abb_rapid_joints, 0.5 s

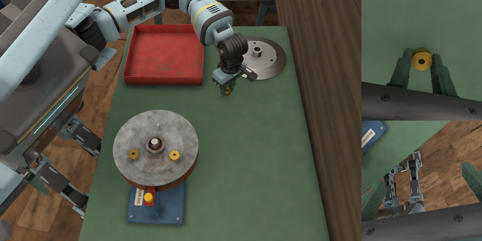R joints 20 136 45 115 -38 91 -131, 355 -247 355, 0 0 -100, 0 -100 0, 110. L joints 131 70 -107 101 -88 83 6, 489 430 54, -1 1 -100, -40 -91 0, 27. Torso joints 355. Base. Camera 712 -211 882, -31 45 -84, 87 49 -6
T_ROB_R: MoveAbsJ [20.4,136.1,45.0,115.1,-37.6,91.1,-130.8], vmax, fine, tool0;
T_ROB_R: g_MoveTo 110.0;
T_ROB_L: MoveAbsJ [131.2,70.1,-107.3,100.9,-88.1,82.7,6.2], vmax, fine, tool0;
T_ROB_L: g_MoveTo 27.0;
Set_torso [355.3];
Set_base [0.0,0.0,0.0];

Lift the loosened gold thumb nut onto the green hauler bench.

T_ROB_R: MoveAbsJ [20.3,136.2,45.0,115.0,-37.5,91.1,-130.9], vmax, fine, tool0;
T_ROB_L: MoveAbsJ [126.8,69.5,-108.2,100.2,-90.4,77.8,3.0], vmax, fine, tool0;
T_ROB_L: g_MoveTo 0.3;
